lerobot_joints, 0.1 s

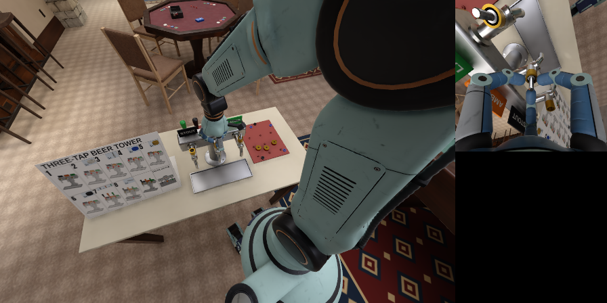R joints -7 2 123 -1 47 -102, 354 45 252, 0 0 -100, -35 94 0, 22, tips 0 -19 133, 16 10 132, -17 10 133. Torso joints 267. Base. Camera 33 176 741, 46 -26 -85, -49 -87 0
{"j1.pos": -7.1, "j2.pos": 2.3, "j3.pos": 122.6, "j4.pos": -1.2, "j5.pos": 46.6, "j6.pos": -102.3, "grip.pos": 16, "thumb_x.pos": 0.0, "thumb_y.pos": -19.1, "thumb_z.pos": 132.7, "index_x.pos": 16.4, "index_y.pos": 9.6, "index_z.pos": 132.4, "middle_x.pos": -16.9, "middle_y.pos": 9.6, "middle_z.pos": 132.7, "t1.pos": 267.0, "forward.pos": 0.0, "left.pos": 0.0, "turn_left.pos": 0.0}

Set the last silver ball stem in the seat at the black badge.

{"j1.pos": -7.4, "j2.pos": 0.5, "j3.pos": 119.9, "j4.pos": -1.2, "j5.pos": 51.1, "j6.pos": -102.1, "grip.pos": 15, "thumb_x.pos": 0.0, "thumb_y.pos": -19.0, "thumb_z.pos": 132.6, "index_x.pos": 16.3, "index_y.pos": 9.6, "index_z.pos": 132.4, "middle_x.pos": -16.2, "middle_y.pos": 9.5, "middle_z.pos": 132.7, "t1.pos": 267.0, "forward.pos": 0.0, "left.pos": 0.0, "turn_left.pos": 0.0}
